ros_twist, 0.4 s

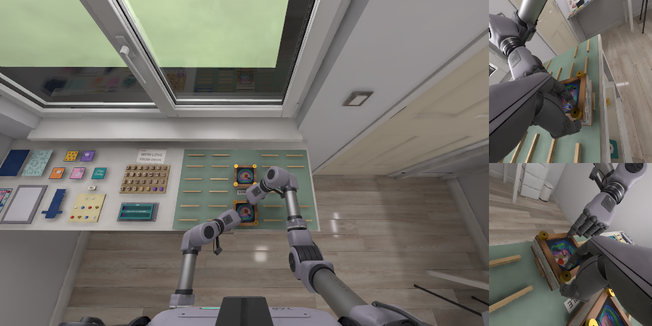R 339 -51 75, -3 4 -100, -55 83 4, 18, tips 15 23 124, 22 68 126, 5 44 74, -11 40 66, -27 38 59. L 236 48 76, 2 -4 -100, -52 86 -4, 16, tips 15 -25 124, 22 -67 125, 5 -44 74, -11 -40 66, -27 -38 60. Base. Head 0 69. Camera 216 0 924, 36 0 -93, 0 -100 0

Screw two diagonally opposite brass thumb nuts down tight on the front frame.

right_twist: {linear: {x: 0.000, y: 0.003, z: 0.002}, angular: {x: 0.01, y: -0.01, z: 0.61}}
right_gripper: {position: 0.016}
right_thumb: {thumb_x: 0.001, thumb_y: 0.002, thumb_z: 0.000}
right_index: {index_x: 0.000, index_y: 0.002, index_z: 0.000}
right_middle: {middle_x: 0.000, middle_y: 0.000, middle_z: 0.002}
right_ring: {ring_x: 0.000, ring_y: 0.001, ring_z: 0.001}
right_little: {little_x: 0.000, little_y: 0.000, little_z: 0.003}
left_twist: {linear: {x: -0.001, y: 0.001, z: 0.000}, angular: {x: 0.00, y: 0.01, z: 0.43}}
left_gripper: {position: 0.015}
left_thumb: {thumb_x: -0.002, thumb_y: 0.016, thumb_z: 0.004}
left_index: {index_x: 0.002, index_y: -0.020, index_z: 0.005}
left_middle: {middle_x: 0.000, middle_y: 0.000, middle_z: 0.002}
left_ring: {ring_x: 0.000, ring_y: 0.000, ring_z: 0.000}
left_little: {little_x: 0.000, little_y: 0.000, little_z: 0.000}
cmd_vel: {linear: {x: 0.000, y: 0.000}, angular: {z: 0.000}}
head: {pan: 0.00, tilt: 0.00}
